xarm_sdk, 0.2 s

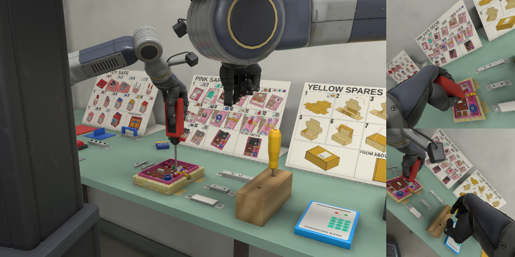R 366 -173 271, 0 0 -100, 99 -14 0, 5, tips 17 33 106, 18 61 108, 6 43 74, -10 40 66, -22 39 59. L 511 4 204, 1 -2 -100, -99 12 -2, 36, tips 14 -21 124, 23 -71 125, 5 -72 125, -11 -72 121, -27 -87 110. Base. Camera -378 -277 428, 93 25 -27, 25 -97 -1
right.set_servo_cartesian([365.8, -172.8, 271.3, -179.9, 0.0, 82.0])
right.set_gripper_position(41)
right.move_thumb(17.3, 32.6, 106.2)
right.move_index(17.9, 61.4, 107.6)
right.move_middle(6.2, 43.2, 73.7)
right.move_ring(-9.5, 40.2, 65.6)
right.move_little(-21.5, 39.4, 59.5)
left.set_servo_cartesian([511.3, 3.9, 203.6, -179.1, -1.1, -97.1])
left.set_gripper_position(316)
left.move_thumb(13.6, -20.5, 124.2)
left.move_index(22.6, -70.9, 125.4)
left.move_middle(5.0, -71.6, 125.4)
left.move_ring(-11.5, -72.1, 120.8)
left.move_little(-27.2, -86.8, 109.9)
base.move(0.0, 0.0, 0.0)

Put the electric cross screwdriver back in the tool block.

right.set_servo_cartesian([365.6, -172.8, 271.4, -179.9, 0.1, 82.1])
right.set_gripper_position(39)
right.move_thumb(17.4, 32.1, 105.9)
right.move_index(18.2, 61.8, 107.3)
right.move_middle(6.1, 43.2, 73.5)
right.move_ring(-9.6, 40.3, 65.2)
right.move_little(-21.4, 39.4, 59.6)
left.set_servo_cartesian([511.1, -0.1, 213.0, -179.6, -1.3, -97.1])
left.set_gripper_position(183)
left.move_thumb(19.4, -63.5, 106.8)
left.move_index(21.0, -49.0, 118.3)
left.move_middle(4.5, -59.3, 121.8)
left.move_ring(-11.6, -65.8, 118.8)
left.move_little(-27.9, -87.8, 109.4)
base.move(-0.1, -0.1, 0.0)
